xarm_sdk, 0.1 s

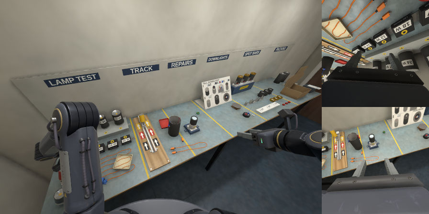R 359 -382 382, 72 15 -67, 21 -98 0, 55. L 412 450 163, 53 -14 -84, 31 95 4, 82. Base. Camera 57 0 773, 78 0 -63, 0 -100 0
right.set_servo_cartesian([359.4, -381.6, 382.4, 179.6, -47.6, 12.1])
right.set_gripper_position(423)
left.set_servo_cartesian([411.8, 450.1, 163.0, 177.5, 33.1, 160.8])
left.set_gripper_position(634)
base.move(0.0, 0.0, 0.0)

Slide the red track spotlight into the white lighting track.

right.set_servo_cartesian([359.4, -381.6, 382.6, 179.6, -47.6, 12.1])
left.set_servo_cartesian([366.8, 483.0, 159.6, 172.8, 30.6, 162.0])
